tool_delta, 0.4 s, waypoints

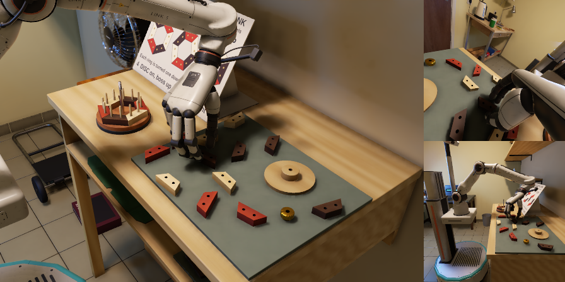R -13 616 855, 12 99 -11, -62 -1 -78, 34, tips 22 39 177, 34 94 178, 9 94 178, -14 57 93, -30 56 85. Base. Camera 661, 1 57 82, 100 -2 0

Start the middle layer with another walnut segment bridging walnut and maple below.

R498500512500500501474t500508500i500492500m500493500r500500500l501500499 B500500500
